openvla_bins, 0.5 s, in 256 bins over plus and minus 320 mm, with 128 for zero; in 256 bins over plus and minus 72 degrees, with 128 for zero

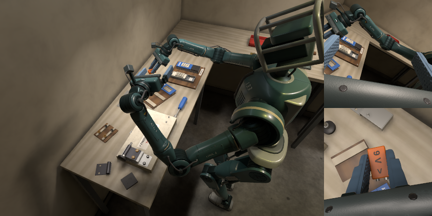R -61 -231 1187, -59 69 43, -43 -71 55, 25. L -19 -149 773, 38 -64 67, 88 1 -48, 110. Base. Camera 894, -1 -68 -74

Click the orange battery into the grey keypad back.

128 128 128 128 128 128 34 128 128 128 128 128 128 255 117 103 118
